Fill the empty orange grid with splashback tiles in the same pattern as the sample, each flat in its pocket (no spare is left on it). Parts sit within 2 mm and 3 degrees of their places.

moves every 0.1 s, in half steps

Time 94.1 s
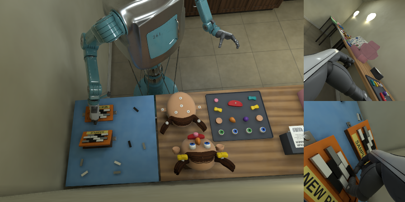C567 R393776336461592499508502400005t518532606i519559608m507545565e397711429 L610759451500500400400498500096t515512623i521394624m504394625e553707530

Rt500496500i500504500
Rt500496501
Rt500496501
R501494501
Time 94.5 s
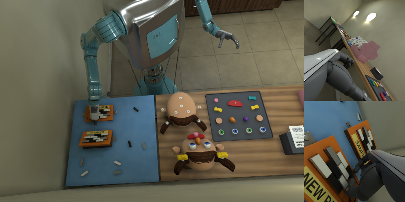C567 R393775336461592499508502400010t517529606i519563608m507545565e397711429 L610759452500500400400498500096t515512623i521394624m504394625e553707530

R501486499
R507472483t501500500m500500501
R515462465499498501500t500502500i499501500m500499505
R526450442m500499507
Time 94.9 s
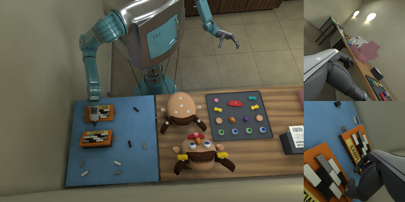C567 R396769331461592498509501400010t518528607i518563608m507544568e396711427 L610759452500500400400498500096t515512623i521394624m504394625e553707530

R532442425
R537442416t500501500m499500504
R539450411500500503500
R541458407m500500502
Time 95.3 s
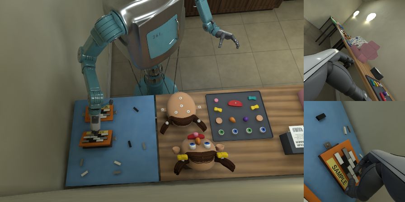C567 R403758313460592498509501400009t518529607i518564608m506543573e395716409 L610759452500500400400498500096t515512623i521394624m504394625e553707530

R542466406
R545476403m500500501
R544484402499498501500
R545496401
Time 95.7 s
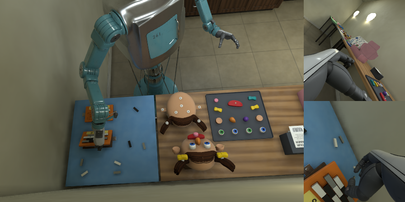C567 R412753293459591497509501400009t518529607i518564608m506543574e399718386 L610759451500500400400498500096t515512623i521394624m504394625e553707530

R545506401
R544518402
R542530406497498500500
R542546412
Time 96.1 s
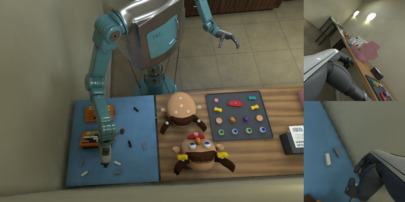C567 R421758273459591497510501400009t518530607i518564608m506543574e410718367 L610759451500501400400498500096t515512623i521394624m504394625e553707530

R539556417
R534564430499498501500
R529564442
R522554462
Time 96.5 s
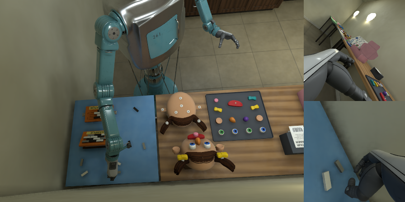C567 R427770258458591497510501400009t518530607i518564608m506543574e424715354 L610759451500501400400498500096t515512623i521394624m504394625e553707530

R514538477497498500500
R508522491
hold
hold
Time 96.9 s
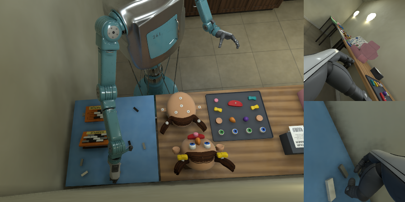C567 R429774256458591495511500401009t518530607i518564608m506543574e428714351 L610759452500500400400498500096t515512623i521394624m504394625e553707530

R500502500
hold
hold
R504510502
R507520502
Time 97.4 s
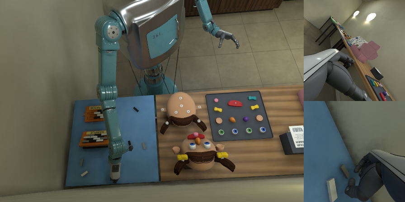C567 R429775256458591495511500401009t518530607i518564608m506543574e429714351 L610759452500500400400498500096t515512623i521394624m504394625e553707530

R507524499
R504520499
R501514499
R500510500
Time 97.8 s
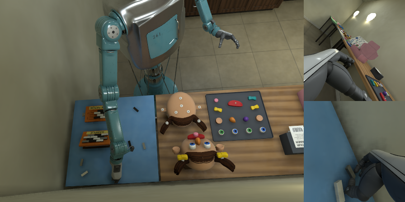C567 R430779256458591495511500401009t518530607i518564608m506543574e431713350 L610759451500500400400498500096t515512623i521394624m504394625e553707530

R500506500
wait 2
Rt500503500i500498500
Rt500505500i500495500
hold
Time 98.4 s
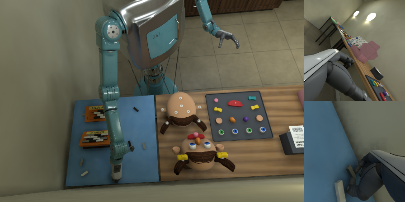C567 R430779256458591495511500401004t517533607i518561607m506543574e432713350 L610759452500500400400498500096t515512623i521394624m504394625e553707530

Ri500495500
Ri500495501
Rt500498500i500499500
Rt501501498i501498498m500500499
Rt501504497i501496497m500500497
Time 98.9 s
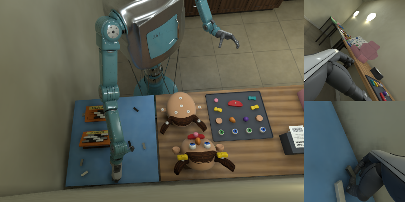C567 R430779256458591495511500401003t517533606i518558607m506543574e432713350 L610759452500500400400498500096t515512623i521394624m504394625e553707530

Rt501506497i501495497
R500494500t500505498i500495498m500500497
R500486503t500503499i500497499m500500497
R494468511t500502500i500498500m500500497
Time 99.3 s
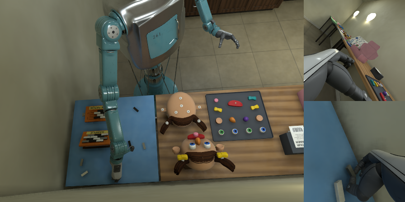C567 R430778256458591495511500401001t518534606i518558607m506543570e431714350 L610759451500500400400498500096t515512623i521394624m504394625e553707530

R486454523m500500497
R478436541i501497499m500500497
R473426557t500503498i501496498m500500497
R466428570501502501500t500504498i501495498m500500497
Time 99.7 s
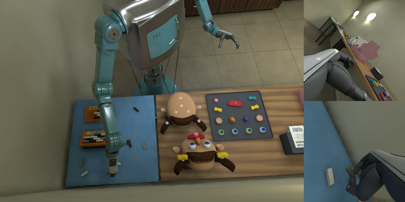C567 R426766264458591495511500401001t518534606i519558608m506544566e419717359 L610759451500500400400498500096t515512623i521394624m504394625e553707530

R463438579t500505498m500501498e426504561
R460452587t500506497i501494497m500501498
R457464590501502501500
R454480595t501507497i501493497m500501499
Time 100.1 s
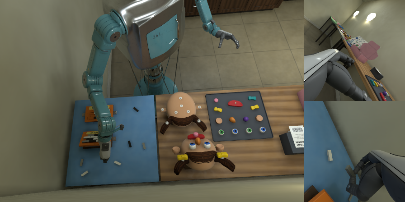C567 R418755282457590495510500401002t518534606i519558608m506544564e405718373 L610759452500500400400498500096t515512623i521394624m504394625e553707530

R452492597i501493496
R452504597501502501500
R452512597
R454520595
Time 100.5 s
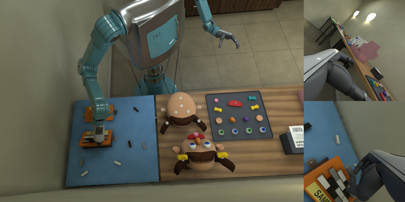C567 R408755302457590496509500400002t518534606i518557608m506545563e396717394 L610759452500500400400498500096t515512623i521394624m504394625e553707530

R455526594499502501500
R455532594t500505498i501495498
R457536593501502501500t500503499i501497499e490472600
R458538591501502501500m500500501e496468595
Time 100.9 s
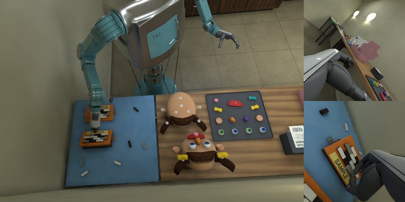C567 R399761322456590496509500400002t518534606i519557608m506545563e393713416 L610759452500500400400498500096t515512623i521394624m504394625e553707530

R458538588501502501500m500499501e505466590
R460538584501502501500i500496498m500499502e511468581
R463536576
R468530563500502500500
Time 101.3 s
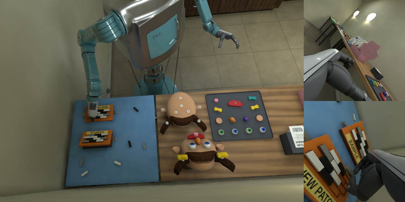C567 R391769339455589497507500400002t518534607i518557608m506544565e395706433 L610759452500500400400498500096t515512623i521394624m504394625e553707530

R476522551
R487514530
R495510510
hold
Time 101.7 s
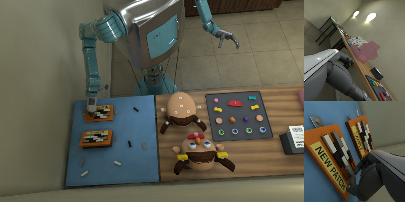C567 R387772347455589497507500400002t518534607i518557608m506544565e397703439 L610759452500500400400498500096t515512623i521394624m504394625e553707530

hold
hold
R501502499503498500500
R501508499503496500500
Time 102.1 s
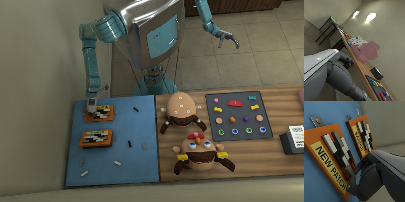C567 R387773346455589497507501400002t518534607i518557608m506544565e396704439 L610759452500500400400498500096t515512623i521394624m504394625e553707530

R500510500
R499510501
R500508500
R500506500
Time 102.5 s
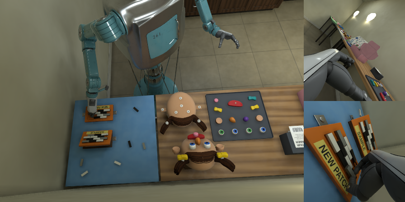C567 R387775346455589497508501400002t518534607i518557608m506544565e396704438 L610759452500500400400498500096t515512623i521394624m504394625e553707530

R501504499
R503502500
R503502500500500497500
Rt500502499i501497498
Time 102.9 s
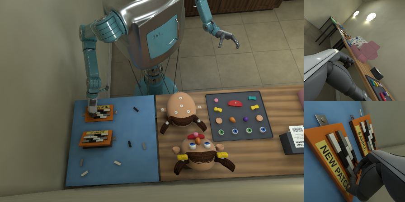C567 R388775346456590497508501400002t518534607i518557608m506544565e396704438 L610759452500500400400498500096t515512623i521394624m504394625e553707530

Rt500501500i500499500
Rt500499500i500501500
Rt500498500
Rt501497500i500502499
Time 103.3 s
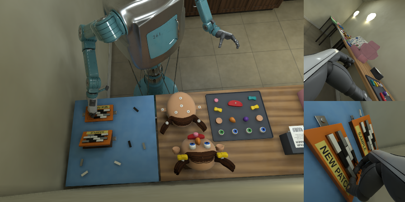C567 R388775346457590498508501400004t517533607i518558608m506544565e396704438 L610759452500500400400498500096t515512623i521394624m504394625e553707530

Ri500503500
Rt500497500i499506500m500500501
Rt499499500m500499505
Rt500499500m500500506
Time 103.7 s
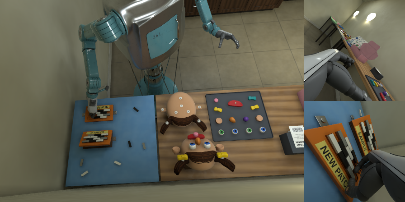C567 R388776346457590498508501400009t518529606i518563608m506544567e396704438 L610759452500500400400498500096t515512623i521394624m504394625e553707530

Rm500500505
hold
R499492499
R499486499m500500501
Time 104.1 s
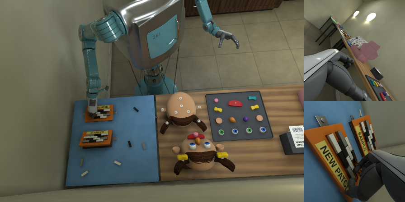C567 R388775346457590497508501400010t518529606i518564608m506544572e396704438 L610759452500500400400498500096t515512623i521394624m504394625e553707530

R501486499m500500501
R502488496500500497500m500500502
R505488490
R506488489
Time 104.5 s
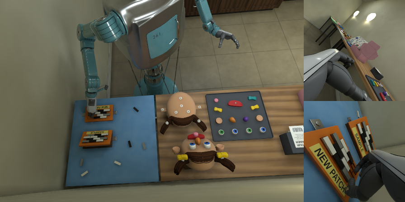C567 R388772345458591497508501400010t518529606i517565608m506544573e394703437 L610759452500500400400498500096t515512623i521394624m504394625e553707530

R508488488500502497500i500499500m500500501
R506490486
R508490485500502497500
R508492485
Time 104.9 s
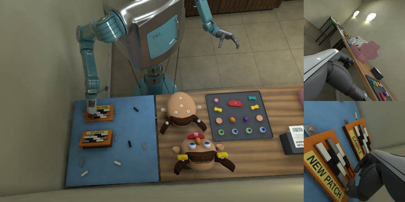C567 R390770342459591498507501400009t518529606i518564608m506543574e393703435 L610759452500500400400498500096t515512623i521394624m504394625e553707530

R509492484499500499500
R509494484497500497500t500501500
R509498484499502496500
R507502483
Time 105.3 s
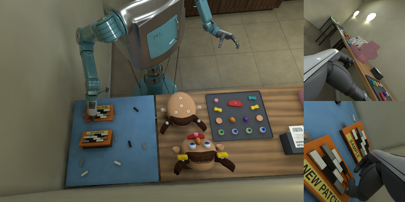C567 R392769339461592497507500400009t518530607i518564608m506543574e393705433 L610759452500500400400498500096t515512623i521394624m504394625e553707530

R506506486
R508508488500502497500
R506508492
R503506495
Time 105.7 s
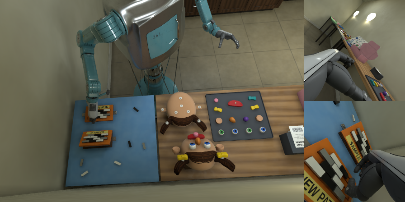C567 R393770336462593498505500400009t518530607i518564608m506543574e394707430 L610759451500500400400498500096t515512623i521394624m504394625e553707530

hold
hold
hold
R501496501
R505494503
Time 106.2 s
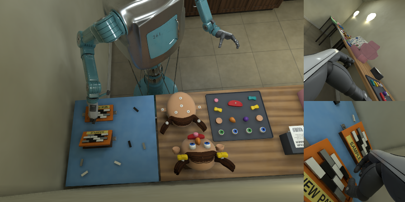C567 R393770336462593498506500400009t518530607i518564608m506543574e394707430 L610759451500500400400498500096t515512623i521394624m504394625e553707530

R510492505
R514492506
R515494508
R517496507
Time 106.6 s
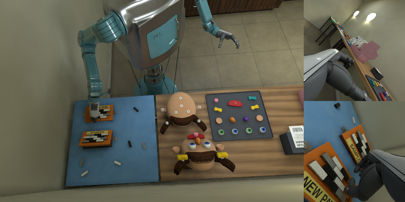C567 R396769337462593498506500400009t518530607i518564608m506543574e395708431 L610759452500500400400498500096t515512623i521394624m504394625e553707530

R517498507
R518502508
R516504509
R515506508
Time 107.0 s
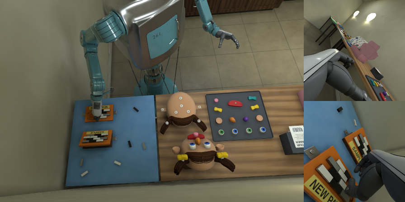C567 R399769339462593498506500400009t518530607i518564608m506543574e397709433 L610759452500500400400498500096t515512623i521394624m504394625e553707530

R515508508
R515510505
R512510505
R511510506e503500503
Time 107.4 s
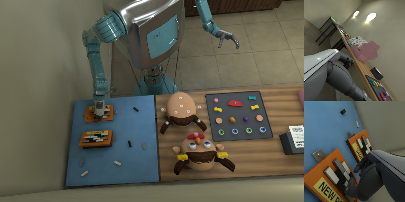C567 R402771340462593498506500400009t518530607i518564608m506543574e400710434 L610759452500500400400498500096t515512623i521394624m504394625e553707530

R510510505e494496500
R505508503e492496497
R501510501e490496495
R497512500e488494495
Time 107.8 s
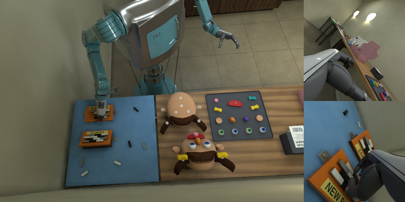C567 R404773341462593498505500400009t518530607i518564608m506543574e399710433 L610759451500500400400498500096t515512623i521394624m504394625e553707530

hold
hold
R500500500
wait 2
R500502500
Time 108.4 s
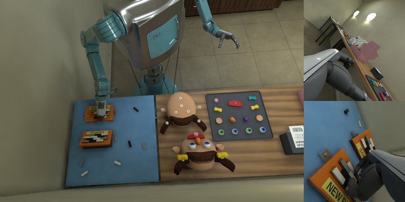C567 R403774341462593498505500400009t518530607i518564608m506543574e398709433 L610759451500500400400498500096t515512623i521394624m504394625e553707530

R497504500
hold
R494502500
R492500500
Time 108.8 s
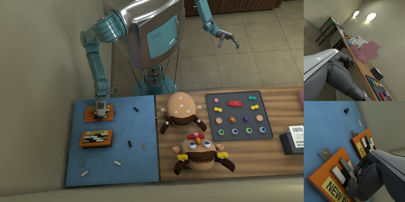C567 R403774341462593498506500400009t518530607i518564608m506543574e398709433 L610759451500500400400498500096t515512623i521394624m504394625e553707530

R492500500
R492500500
R490500498
R493498498
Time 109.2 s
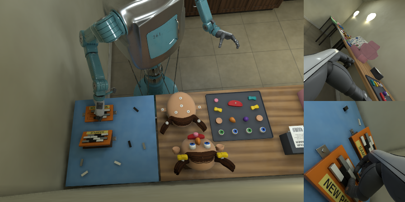C567 R401774341462593498505500400009t518530607i518564608m506543574e396708432 L610759452500500400400498500096t515512623i521394624m504394625e553707530

R496492498
R499490499
R497492497
R493494495
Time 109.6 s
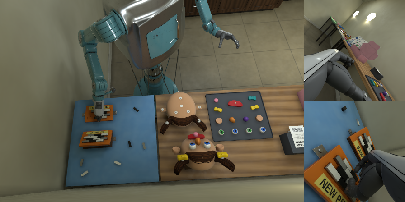C567 R400773340462593498506500400009t518530607i518564608m506543574e395708432 L610759452500500400400498500096t515512623i521394624m504394625e553707530

R489496494
R489496494
R490496495
R490496495
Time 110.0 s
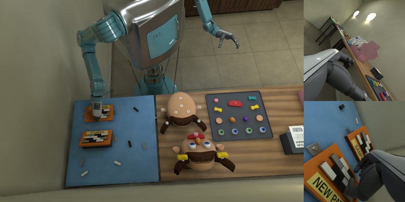C567 R398772339462593498506500400009t518530607i518564608m506543574e394707431 L610759451500500400400498500096t515512623i521394624m504394625e553707530

R489498494
R491498492
R492498494
R492496494
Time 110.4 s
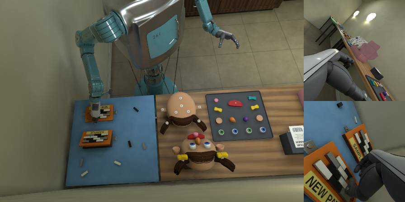C567 R396771338462593498505500400009t518530607i518564608m506543574e392706430 L610759451500500400400498500096t515512623i521394624m504394625e553707530

R489496494
R489498494
R489498494
R492498494499500499500
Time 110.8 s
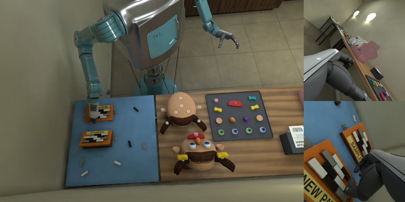C567 R394771336462593498506500400009t518530607i518564608m506543574e391705429 L610759451500500400400498500096t515512623i521394624m504394625e553707530

R493498495
hold
hold
R501500499501498501500
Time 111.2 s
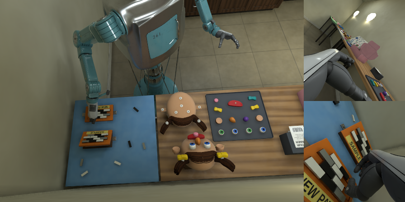C567 R393770336463593498506500400009t518530607i518564608m506543574e390705428 L610759451500500400400498500096t515512623i521394624m504394625e553707530

R510498493508492500500
R521494484515484502500
R531488475520476504500
R539484468522472504500
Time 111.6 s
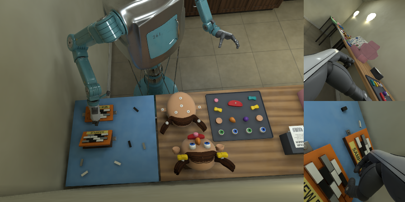C567 R398769332461592503519511402009t518530607i518564608m506543574e385703421 L610759451500500400400498500096t515512623i521394624m504394625e553707530

R542482465522470507500
R543480467522468510500
R541480468519466510500e474474411
R541480468518466508500
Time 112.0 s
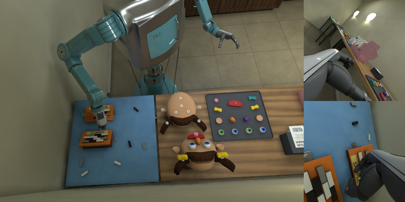C567 R406765326453588506540527412009t518530607i518564608m506543574e378698403 L610759451500500400400498500096t515512623i521394624m504394625e553707530

R540480467514466509500
R543480467511464509500
R543482467507462507500
R543484467504462504500
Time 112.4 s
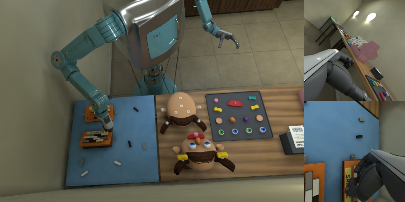C567 R415761319447585499559536428009t518530607i518564608m506543574e376693387 L610759451500500400400498500096t515512623i521394624m504394625e553707530

R543486467501462501500
R543486467500462500500
R543488467499462499500
R544492466499462496500
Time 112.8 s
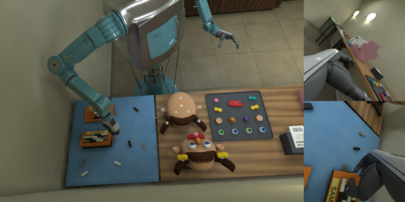C567 R424758311449585484577536446009t518530607i518564608m506543574e377689376 L610759451500500400400498500096t515512623i521394624m504394625e553707530

R544496466496462493500
R543498467496462490500
R544502468498462489500
R543508467496462487500
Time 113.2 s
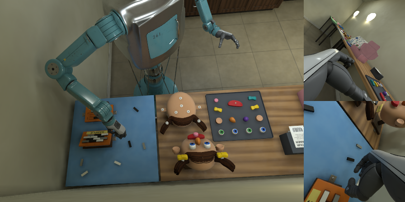C567 R434758304462587470591529469009t518530607i518564608m506543574e379684368 L610759452500500400400498500096t515512623i521394624m504394625e553707530

R543514467498464486500
R543520470498464486500
R538524471499464484500
R534530472499464484500
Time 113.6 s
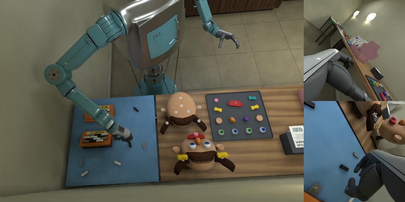C567 R443763297480590461598519494009t518530607i518564608m506543574e383679358 L610759451500500400400498500096t515512623i521394624m504394625e553707530

R528534472499466484500
R528538475501464483500
R527540482502464482500
R525536486502464482500
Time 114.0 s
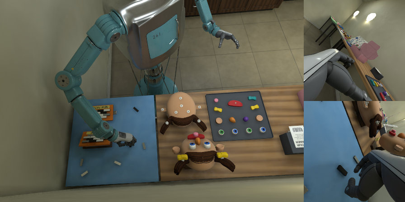C567 R449771292501592460598507518009t518530607i518564608m506543574e389690356 L610759451500501400400498500096t515512623i521394624m504394625e553707530

R519528491502468485500
R513520494503476489500
R506510497500486494500
hold
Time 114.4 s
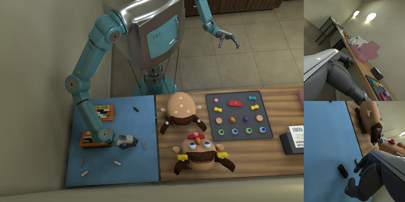C567 R452774291513591462594500533009t518530607i518564608m506543574e397700356 L610759451500501400400498500096t515512623i521394624m504394625e553707530

hold
hold
hold
R499512501
R497522505
